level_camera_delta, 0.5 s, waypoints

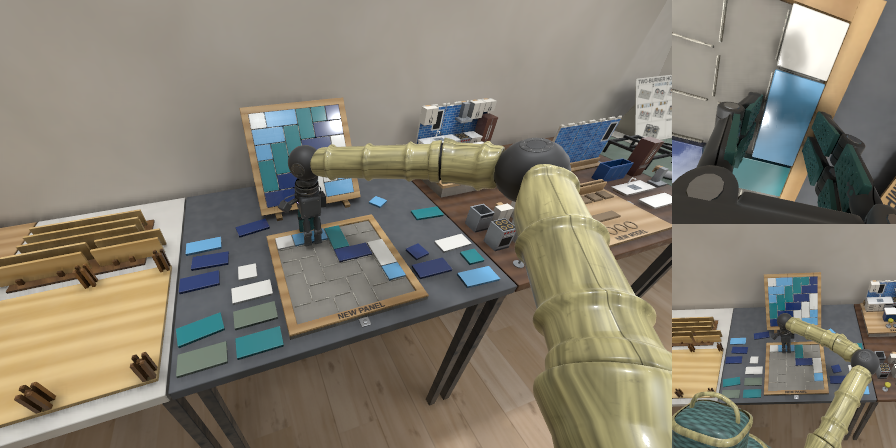R -78 588 688, 0 100 0, -32 0 95, 56. Base. Camera 624, 0 63 78, 100 0 0

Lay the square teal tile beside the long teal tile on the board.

R506486500500500500497 B501500500
